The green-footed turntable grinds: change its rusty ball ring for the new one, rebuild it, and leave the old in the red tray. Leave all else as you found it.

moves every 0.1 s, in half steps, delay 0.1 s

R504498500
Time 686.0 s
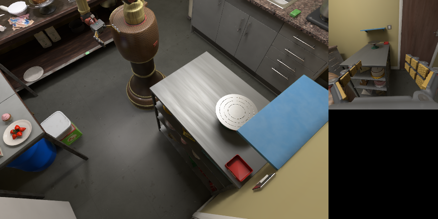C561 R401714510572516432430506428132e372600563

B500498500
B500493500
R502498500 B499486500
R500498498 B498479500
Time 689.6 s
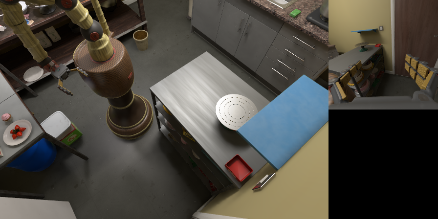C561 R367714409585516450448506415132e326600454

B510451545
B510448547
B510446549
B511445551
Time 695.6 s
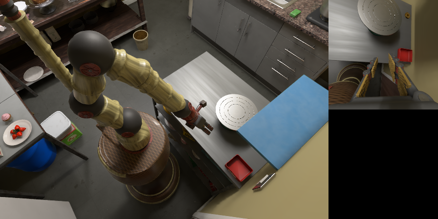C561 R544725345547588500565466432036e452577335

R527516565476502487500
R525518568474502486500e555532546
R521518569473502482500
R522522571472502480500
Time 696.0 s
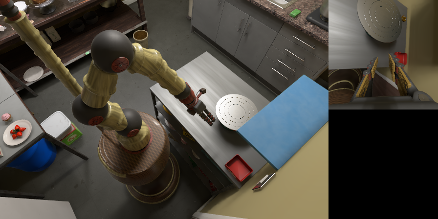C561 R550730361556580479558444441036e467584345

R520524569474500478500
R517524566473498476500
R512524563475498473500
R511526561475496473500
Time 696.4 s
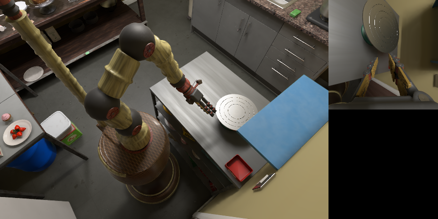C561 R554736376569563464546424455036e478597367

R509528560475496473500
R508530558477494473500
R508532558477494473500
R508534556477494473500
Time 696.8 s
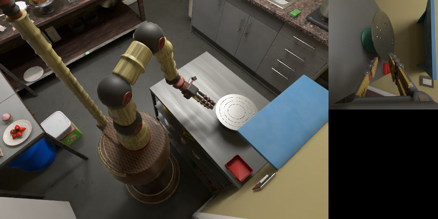C561 R556741388579543457533410470036e482610384

R508536556477494473500
R507536554477492473500
R507538552479494472500
R504538550479496472500
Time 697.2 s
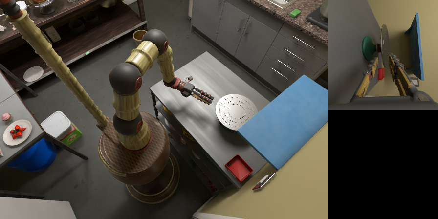C561 R558751402588514454511401491036e485639407

R504530542482496476500
R505520530488496484500
R503510514494496491500
hold
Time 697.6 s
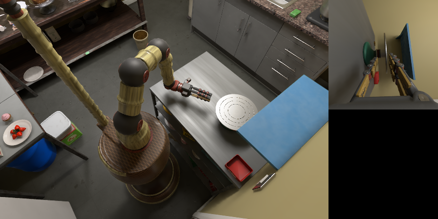C561 R558756409589499455499400501036e486654414

hold
hold
hold
hold
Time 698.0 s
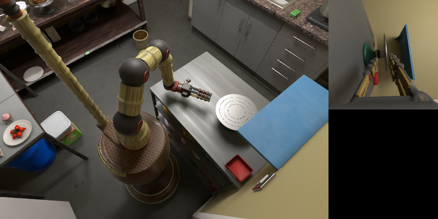C561 R558756409590498456498400501036e486656415

hold
R501494496
hold
hold
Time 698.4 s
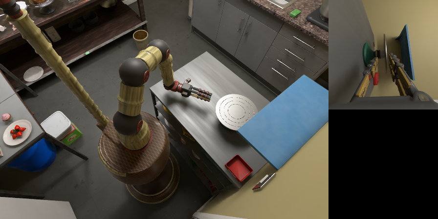C561 R558756409590498456498400501036e486655414

hold
R507494488500504500500
R517492479500508500500
R536486462500512500500
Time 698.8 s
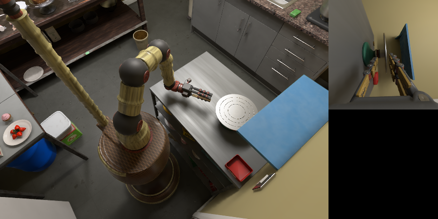C561 R560755407589498454498400501036e487655414

R549484450500514500500
R559484446502514500500
R559488448502510500500
R556492453
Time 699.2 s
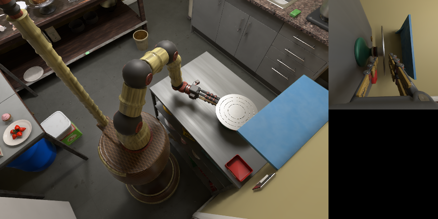C561 R570753398584498446498400501036e495654410

R551496458
R540496469500500500500
R526498479
R512498491
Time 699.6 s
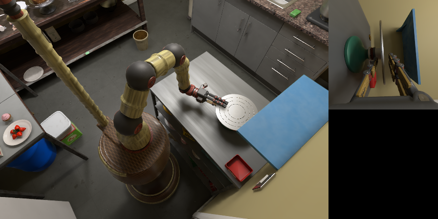C561 R580752391583498445498400501036e503653404

R503498495
hold
hold
hold
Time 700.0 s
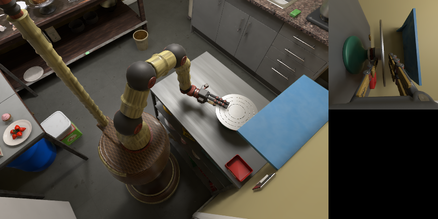C561 R581753390583498445498400501036e505653404

R500498498500500500464
hold
hold
hold
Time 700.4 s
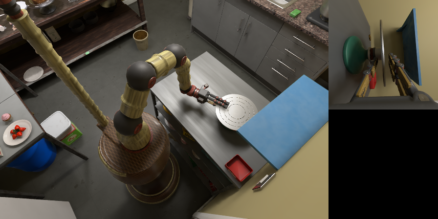C561 R581753390583498445498400501036e505653404

hold
hold
hold
hold
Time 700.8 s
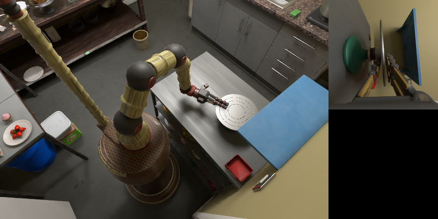C561 R581753390583498445498400501007e505653404

hold
hold
R500494498
R500488498500500498500
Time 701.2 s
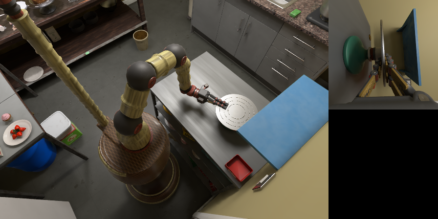C561 R581753390583498445499400502007e505653404

R500476498498500499500
R500460498
R500448498497500495500
R499452496
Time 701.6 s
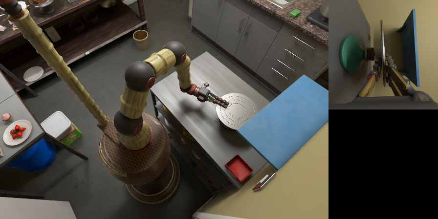C561 R581748390584500445501400501007e504649402

R500464498
R500478500
hold
hold
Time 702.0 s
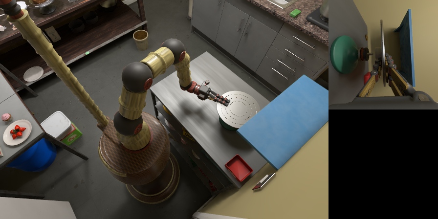C561 R581743390583499445500400502007e502644401

R499492496496500493500
R499492496
hold
R500494500
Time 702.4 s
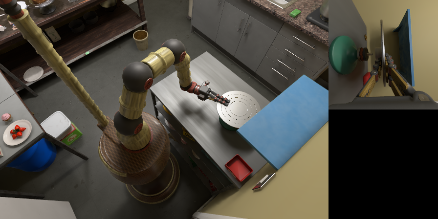C561 R581743390583498445499400503007e503644401

R501490510
R502486526
R507478552499498496500
R511474576500498498500
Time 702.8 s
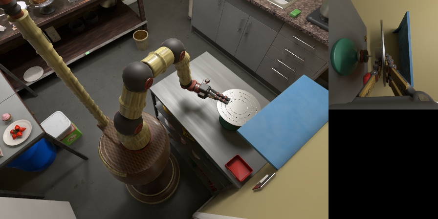C561 R582742394583498445499400503007e502644402

R511474594500498500500
R512478604500496500500
R514494606502494500500
R515514599502496500500
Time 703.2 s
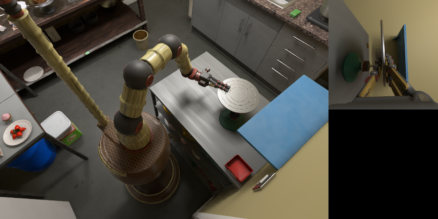C561 R585739418584502446503400500007e499645410

R512542590500496500500
R512562580500496502500
R510576565502494501500
R509578553
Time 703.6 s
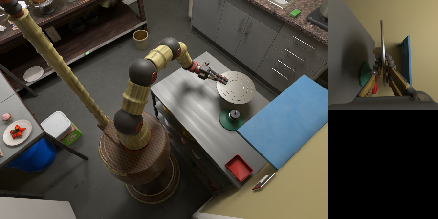C561 R587750435584507446507400498007e499656418

R507572535500496498500
R503562522
R502546510
R500534500499498496500
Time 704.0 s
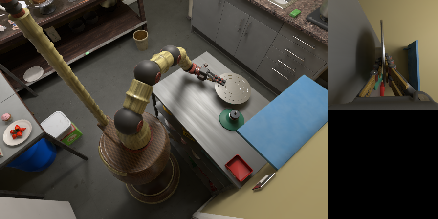C561 R588767443585509448508400497007e499675423

R501520498
R501512496
R499504496
R499498496
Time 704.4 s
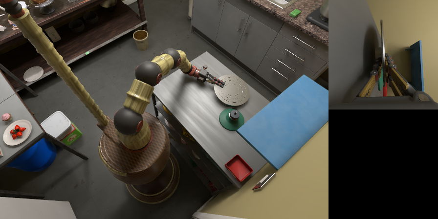C561 R589772443585509448509400497007e500679423

hold
hold
hold
hold
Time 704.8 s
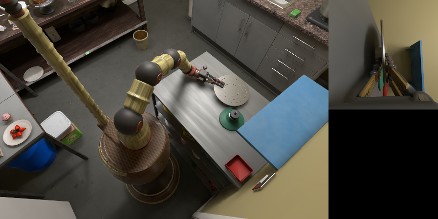C561 R588772443585509448509400497007e500679423

R499490496
hold
hold
hold
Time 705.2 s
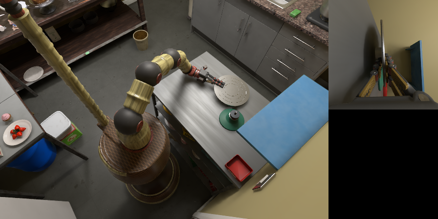C561 R588771443585509448509400497007e499679423

R501496498500500500538
hold
hold
hold
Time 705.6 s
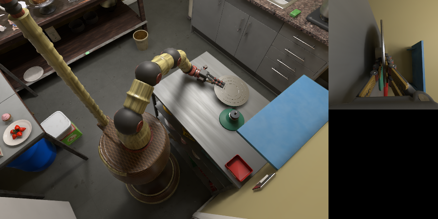C561 R589772443585512448511401496007e500678423

hold
hold
hold
hold
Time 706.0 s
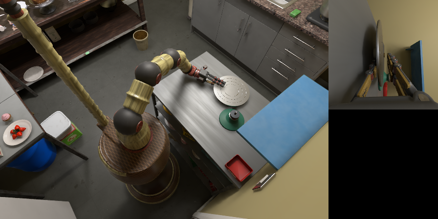C561 R588771443585509448509400496035e500679423

hold
hold
R497496497
R488496503
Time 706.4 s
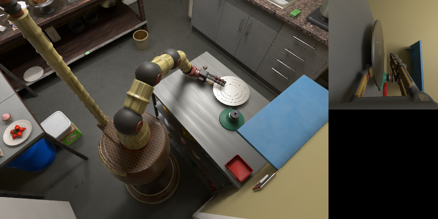C561 R588771443585509448508400497045e500679423

R474494513
R453494526
R435492537
R424490544
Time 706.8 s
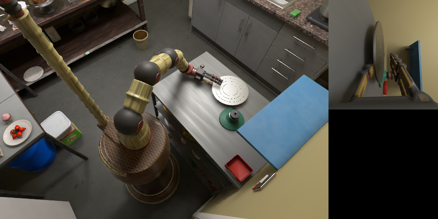C561 R582771447585509448508400497045e496679425

R426484541504502501500
R445456526516506498500
R469426508528508497500
R491410490534510496500
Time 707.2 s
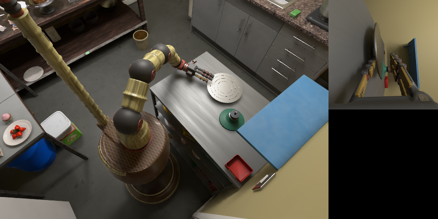C561 R568763455584513447507401486045e486671429

R504414474536512495500
R512424464536514495500
R515434455536514495500
R519448446535512493500
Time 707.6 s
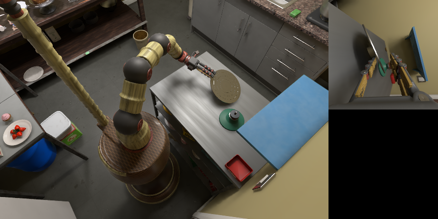C561 R569748448580525445502408460045e487650421

R521458437537512493500
R523468428537512493500
R527472425535512493500
R529482418533512494500
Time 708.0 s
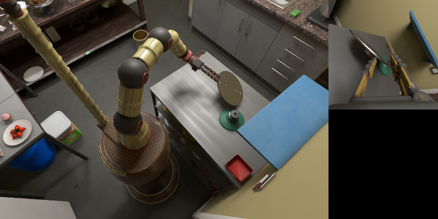C561 R573742436578535447494420440045e489638413

R532488414535512493500
R531494410536512495500
R530498408536512495500
R530498408536512495500
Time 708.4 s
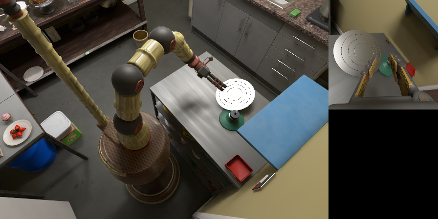C561 R580740418575545451486440422045e492627399

R530498408536512495500
R530498408536512495500
R530498408533512494500
R529498410533510494500
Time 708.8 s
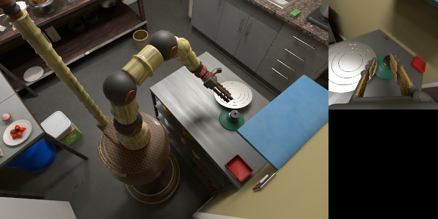C561 R587741399573554459476463410045e494618383

R525498419532510494500
R520496439522508497500
R513496462514504499500
R504496483
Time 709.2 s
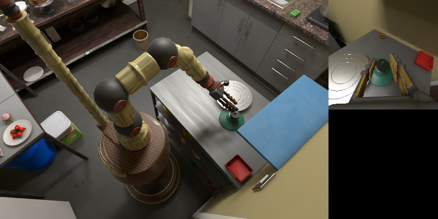C561 R592741384572560466470483406045e493614369

R499496494502502500500
hold
hold
hold
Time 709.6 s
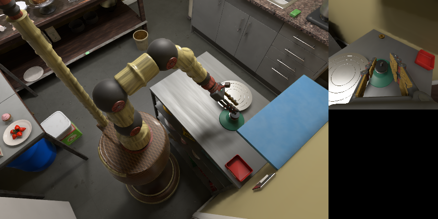C561 R592741383572560466469485406045e493614367

hold
hold
R498498500
hold
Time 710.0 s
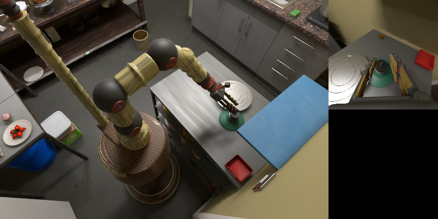C561 R592741383572560466469485406045e493614367

hold
R498496499
hold
R500502498500500500529
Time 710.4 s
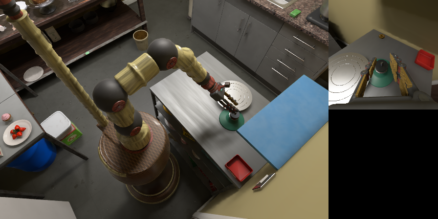C561 R592741383572560466469485406045e493614368

R505510495
R509520494
R511524493
R511528493
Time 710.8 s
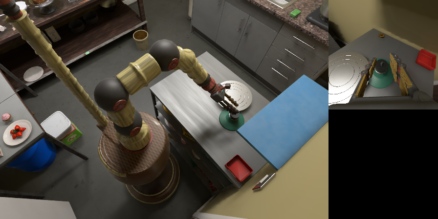C561 R594744382572560466469485406046e495616368

R509528494
R507526496
R503526497
R501524498
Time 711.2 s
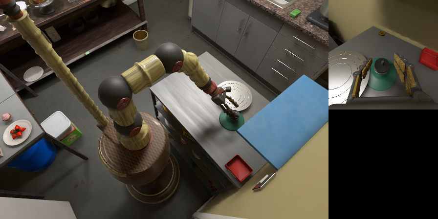C561 R596752381572560466469485406074e499622370

R500520498
R498512499
hold
hold
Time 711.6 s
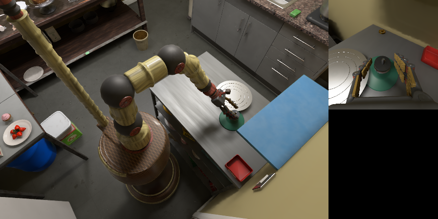C561 R596755381572560466469485406074e500624371

hold
R498498499500500500473
hold
hold
